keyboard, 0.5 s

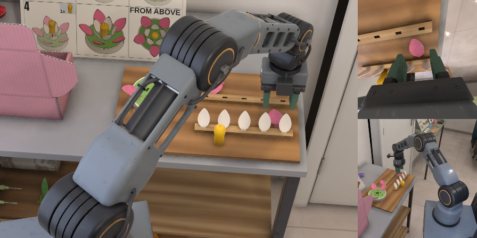R 225 995 875, 0 100 -8, 100 0 -7, 48. Camera 1069, 0 77 64, 100 0 0

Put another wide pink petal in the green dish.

> a2 f14 s5 i1 q3 x1
